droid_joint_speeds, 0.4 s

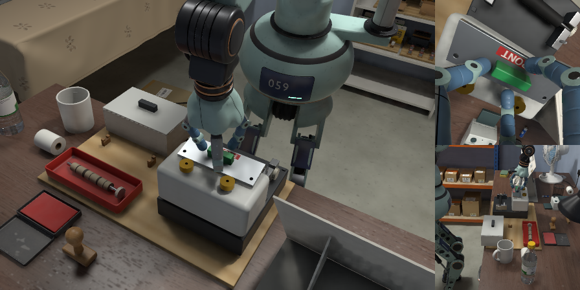R joints 8 35 90 2 58 -88, 486 -65 180, -18 3 -98, 18 98 0, 44, tips 0 -30 146, 26 16 147, -26 15 146. Torso joints 273. Base. Camera 997 74 648, -73 -20 -65, -30 95 5

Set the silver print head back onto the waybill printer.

[0.00, 0.00, 0.00, 0.00, -0.01, 0.00, 0.75, 0.000, 0.011, 0.000, -0.012, -0.007, 0.000, 0.011, -0.004, 0.001, 0.000, 0.000, 0.000, 0.000]
